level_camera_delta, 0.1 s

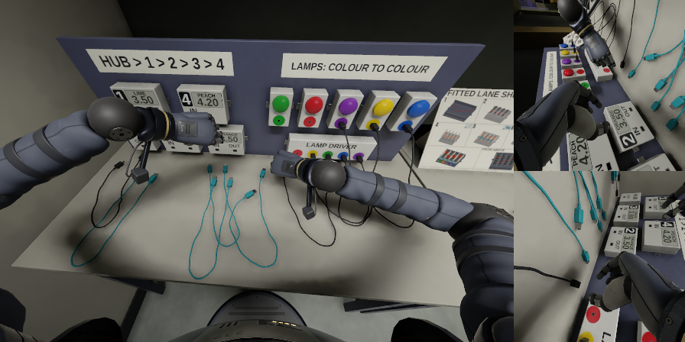R 95 433 404, 20 67 71, -96 0 27, 18, tips 15 23 125, 15 70 125, 6 44 74, -10 40 66, -21 39 59. L -132 302 394, 3 66 75, -100 -2 5, 18, tips 15 -24 125, 15 -70 126, 7 -43 74, -10 -40 66, -22 -39 60. Base. Head 0 48. Camera 1325, 0 74 67, 100 0 0

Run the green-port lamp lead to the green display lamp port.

R491523505500501500501t500500500i500500500m500500500r500500500l500500499 L462475496499501499501t501500500i500499500m500500500r500500500l500500500 B500500500
